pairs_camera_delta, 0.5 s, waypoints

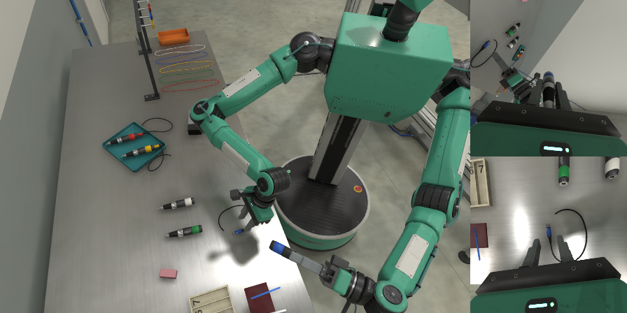R 32 209 937, -35 68 65, -38 -73 56, 34. L 143 240 702, -88 -38 28, -19 -26 -95, 25. Camera 936, 0 -60 -80

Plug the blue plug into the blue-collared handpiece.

R: position x=-16 y=+27 z=+29 rotation rx=+0.0 ry=-0.1 rz=-0.1 grip=-13 | L: position x=+0 y=+0 z=+0 rotation rx=+0.0 ry=-0.1 rz=+0.1 grip=-25
